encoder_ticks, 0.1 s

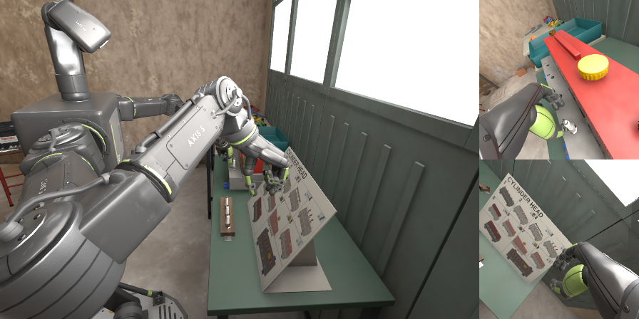R joints 103 81 -77 125 81 -84 44, 411 -327 1136, 0 0 -100, 100 1 0, 25, tips 15 27 124, 24 67 126, 6 67 125, -10 40 66, -21 39 60. L joints 84 43 -101 101 48 -95 142, 536 266 924, 25 -7 -97, -27 -96 0, 34, tips 10 -21 124, 24 -70 125, 7 -69 126, -10 -40 66, -21 -39 60. Torso joints 449. Base. Camera 204 -731 1403, 32 86 -40, 94 -34 3
3221,2965,1173,3468,2970,1096,2547,25,15,27,124,24,67,126,6,67,125,-10,40,66,-21,39,60,3008,2534,901,3200,2591,970,3667,34,10,-21,124,24,-70,125,7,-69,126,-10,-40,66,-21,-39,60,449,0,0,2048

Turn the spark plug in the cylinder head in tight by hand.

3221,2967,1173,3468,2971,1097,2546,25,15,27,124,24,67,126,6,67,125,-10,40,66,-21,39,60,3005,2549,903,3231,2585,956,3681,25,15,-29,124,24,-70,125,6,-70,125,-10,-40,66,-21,-39,59,449,0,0,2048
